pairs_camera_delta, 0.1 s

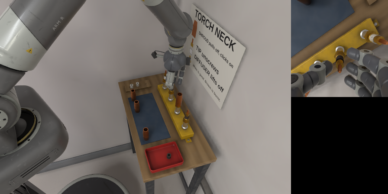R 128 -68 882, 3 69 72, 37 -68 63, 25, tips 0 -25 176, 30 22 178, 0 23 178, -30 22 178. Base. Camera 1611, -3 -69 -73

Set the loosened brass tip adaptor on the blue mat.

position x=-1 y=-2 z=-1 rotation rx=+0.9 ry=+18.5 rz=+19.6 grip=-1 thumb thumb_x=+0 thumb_y=+0 thumb_z=+0 index index_x=+0 index_y=+0 index_z=+0 middle middle_x=+0 middle_y=+0 middle_z=-1 ring ring_x=+0 ring_y=+0 ring_z=+0 | base forward=+0 left=+0 turn_left=+0.0
